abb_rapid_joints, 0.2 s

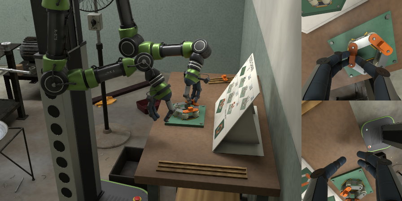R joints -28 -17 121 -24 -71 -141, 386 -108 97, 0 0 -100, -99 17 0, 26, tips 0 -22 145, 12 21 146, -12 21 146. L joints -2 2 98 40 -108 83, 449 142 67, 0 1 -100, -33 -94 -1, 9, tips 0 15 144, 12 -12 146, -12 -12 146. Torso joints 756. Base. Camera 825 -1350 820, -32 84 -44, 94 35 -3
T_ROB_R: MoveAbsJ [-27.8,-17.2,120.6,-24.4,-71.5,-141.0], vmax, fine, tool0;
T_ROB_R: g_MoveTo 26.0;
T_ROB_R: Set_thumb [0.0,-22.2,145.1];
T_ROB_R: Set_index [11.5,20.6,146.4];
T_ROB_R: Set_middle [-11.5,21.1,146.4];
T_ROB_L: MoveAbsJ [-2.0,1.5,97.7,39.9,-108.3,82.6], vmax, fine, tool0;
T_ROB_L: g_MoveTo 9.4;
T_ROB_L: Set_thumb [0.0,14.6,143.8];
T_ROB_L: Set_index [11.5,-12.1,146.1];
T_ROB_L: Set_middle [-11.5,-11.7,146.2];
Set_torso [755.5];
Set_base [0.0,0.0,0.0];

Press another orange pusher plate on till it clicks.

T_ROB_R: Set_thumb [0.0,-22.3,145.1];
T_ROB_R: Set_index [11.5,20.4,146.5];
T_ROB_R: Set_middle [-11.5,21.8,146.6];
T_ROB_L: MoveAbsJ [-1.8,1.5,97.3,40.1,-108.2,82.4], vmax, fine, tool0;
T_ROB_L: g_MoveTo 13.6;
T_ROB_L: Set_thumb [0.0,16.6,143.8];
T_ROB_L: Set_index [11.5,-15.2,146.1];
T_ROB_L: Set_middle [-11.5,-15.7,146.2];
